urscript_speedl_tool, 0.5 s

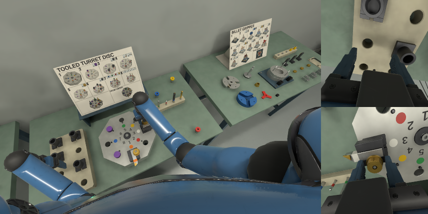R -94 770 379, 0 100 0, -92 0 -38, 45. L -534 786 113, -1 100 0, 90 0 44, 74. Base. Head -11 58. Camera 1718, 0 85 53, 100 0 0

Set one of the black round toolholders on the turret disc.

speedl(in_tool([0.000, 0.000, 0.000, 0.00, 0.00, -0.11]), a=5) # right
rq_move(200) # right
speedl(in_tool([0.000, 0.000, 0.000, 0.00, 0.00, 0.00]), a=5) # left
rq_move(53) # left
set_base([0.000, 0.000, 0.000])
set_head([0.00, 0.00])
